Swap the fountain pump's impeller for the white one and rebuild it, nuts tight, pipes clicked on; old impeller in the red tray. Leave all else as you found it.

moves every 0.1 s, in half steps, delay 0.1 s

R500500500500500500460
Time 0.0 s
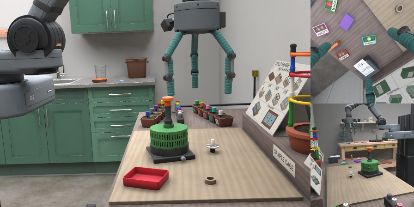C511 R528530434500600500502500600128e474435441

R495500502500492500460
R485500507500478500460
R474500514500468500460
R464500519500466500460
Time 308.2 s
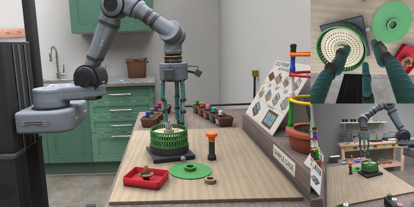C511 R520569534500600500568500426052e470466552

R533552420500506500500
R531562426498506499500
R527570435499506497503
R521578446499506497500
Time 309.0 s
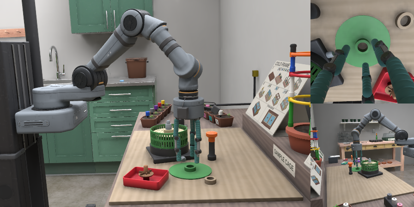C511 R529597510500600501561501421055e489484531

hold
hold
R500520500
R500538500500500500478
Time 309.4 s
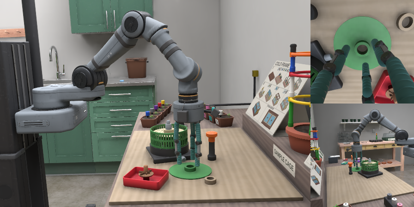C511 R529599510501600500561500421055e490485530

R500530500
R500510500
hold
hold
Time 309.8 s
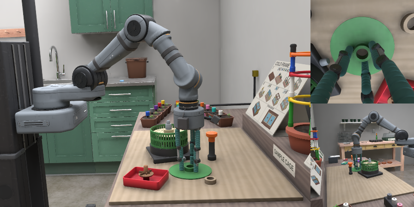C511 R529604510500600500561500421038e492488529

hold
hold
hold
R500478500
R500452500
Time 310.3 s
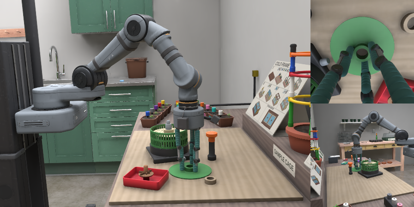C511 R529604510500600500561500421038e492488529

R500426500
R499410502
R499408504
R496416511
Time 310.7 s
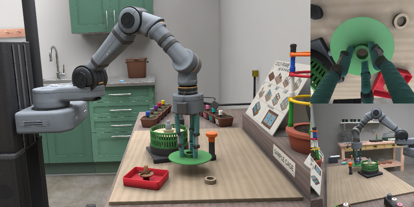C511 R529589510501600500561499421038e486481532

R487426529
R480432550
R473440571
R469448582
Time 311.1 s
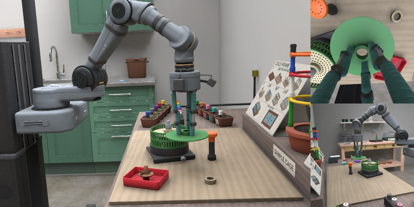C511 R527572516501600500561499421038e478472539

R466458588
R465468592
R464482593
R466496590
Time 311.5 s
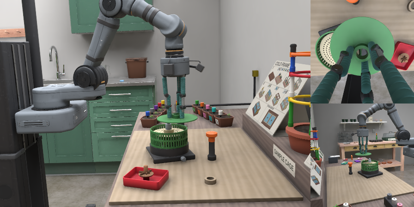C511 R520563535501600500561499421038e468465552

R473514571
R481530548
R491538524
R497536509
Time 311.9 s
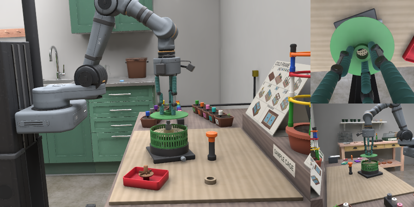C511 R514565551501600500561499421038e463463561

R499520502
R500506500
hold
hold
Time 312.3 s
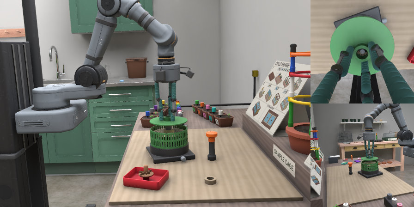C511 R513570552500600500561500421038e465464562

R500500500
R500502500
R500506500
R500508500
R500510500
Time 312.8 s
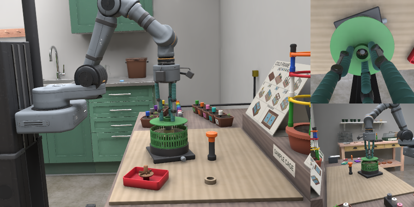C511 R513571552500600500561500421038e465464562

R500512500
R500512500
R498510499
R500510500
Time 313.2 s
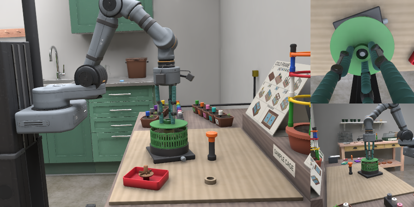C511 R513573552500600500561500421038e467465561

R500510500
R500512500
R501512498
R500510500
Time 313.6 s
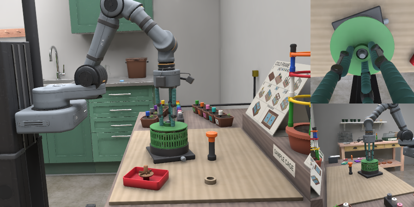C511 R513576552500600500561500421038e468465561

R500506500
hold
R500502500
hold
R500502500500500500514
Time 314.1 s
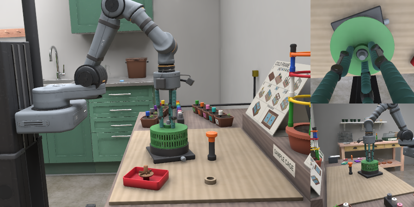C511 R513577552500600500561500421037e469466561

hold
hold
hold
hold
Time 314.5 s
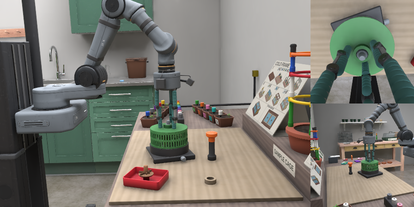C511 R513577552500600500561500421052e469466561

R500484500
R500462500
R500448500
R501444498
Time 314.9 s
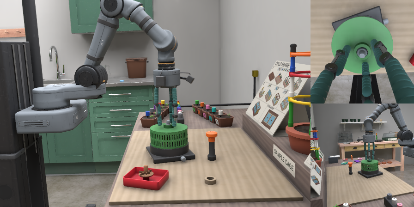C511 R513573552501600500561500421052e466465561

R515460493500504500500
R533482486499508502500
R559502478499510502500
R579516469500512500503
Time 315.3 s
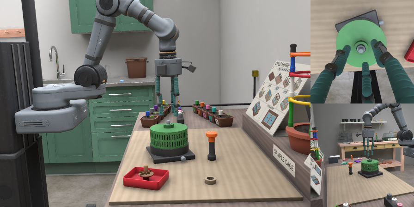C511 R516565550501600500559500419052e465464561

R590524462500512500500
R594530462501512498500
R593534461501512498500
R589536464499512497500
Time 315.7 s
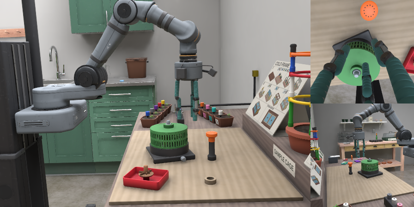C511 R535569543499600500551500414055e482473555

R574534471
R552528478
R527516489
R510506495
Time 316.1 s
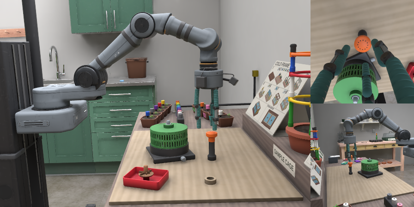C511 R550576536499600500547500412055e496486549

hold
R500500500501502498500
hold
R500500500500500500500
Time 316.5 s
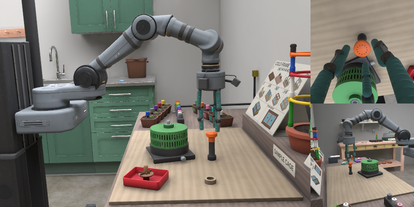C511 R552577536500600500546500411055e496487548

R502514501
R502534501
R502556501
R502570501
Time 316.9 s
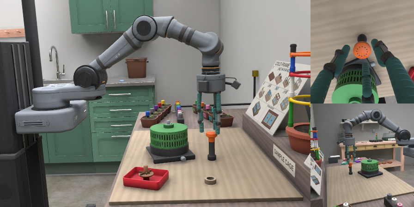C511 R552581536500600500546500411055e497488548

R500578500
R501576498
R500566500
R500552500501500498468
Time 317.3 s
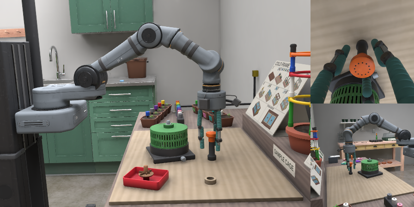C511 R552597536500600500546500411055e502495548

R500530500
R501512498
hold
R500500500
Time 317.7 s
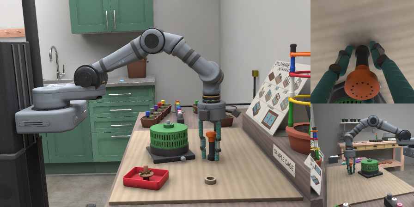C511 R552604536500600500546500411038e503499547

hold
hold
hold
hold
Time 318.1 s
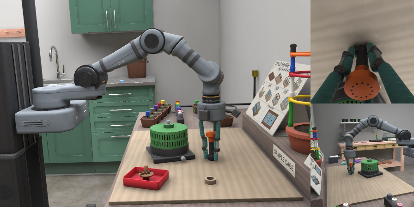C511 R552604536501600500546500411030e503499547

hold
R500496500
R500478500
R497452501
R490424503
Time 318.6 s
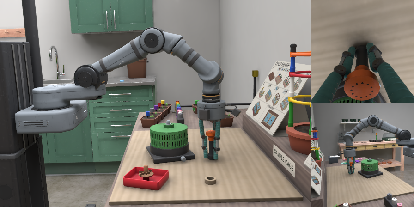C511 R552602536501600500546500411030e503498548

R481406506
R466402513
R450408520
R435418528
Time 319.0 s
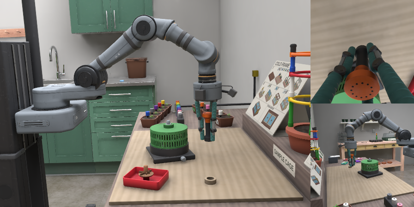C511 R548584537502600500546499411030e495486550

R425428533
R415440536
R410452538e418446526
R408470537
